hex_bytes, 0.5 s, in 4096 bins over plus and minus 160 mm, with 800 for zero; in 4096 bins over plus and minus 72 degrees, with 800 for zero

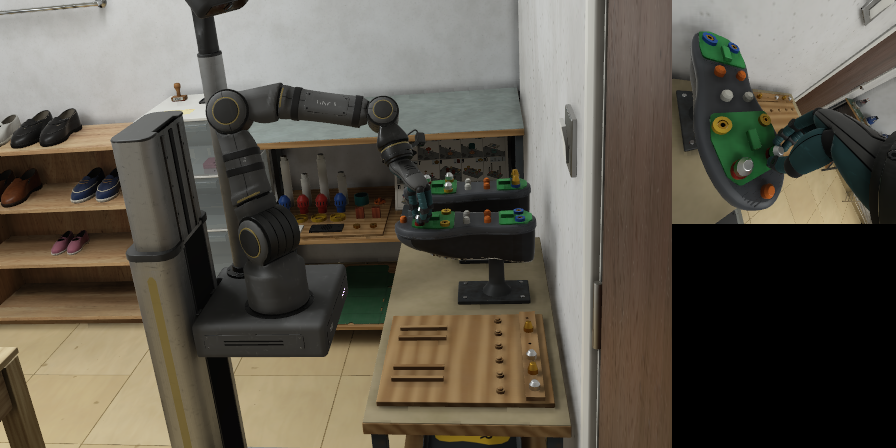R 102 599 1463, -1 100 0, 39 0 -92, 15, tips 13 25 105, 21 53 106, 6 53 105. Base. Camera 790, -4 38 92, 99 11 0

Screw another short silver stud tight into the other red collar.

7EB7FD7E37FE7F9166C067F87E88027FF81F7FF800800800800800800
